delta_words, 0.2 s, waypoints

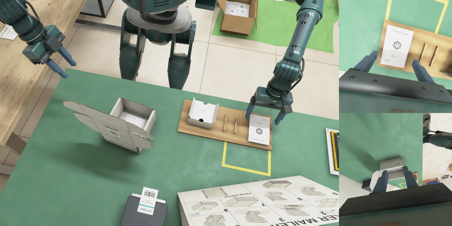R -297 616 488, 40 90 -15, 35 0 94, 40. L 355 777 408, -5 97 -24, -98 0 20, 94. Base. Camera 829, 3 88 48, 100 -3 0

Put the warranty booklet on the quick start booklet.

R right 1 up 1 tipleft 1 L down 22 near 2 tipaway 0 B500500500
